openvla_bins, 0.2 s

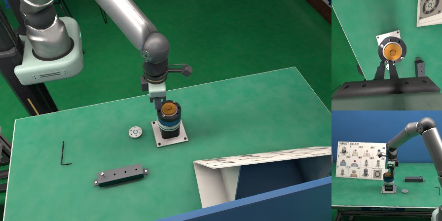R -25 -23 876, 1 61 79, 8 79 -61, 12. Camera 827, -2 -61 -79

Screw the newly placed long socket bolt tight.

128 126 129 129 165 176 5
